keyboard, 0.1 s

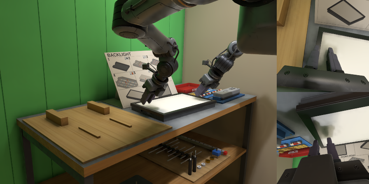R 317 280 1211, -39 79 48, -78 0 -63, 24. L 35 278 1049, -39 79 48, 78 0 63, 24. Base. Camera 342, 0 22 97, 100 0 0

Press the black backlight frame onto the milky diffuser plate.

R> d2 r20 s3 L> a2 r21 s8
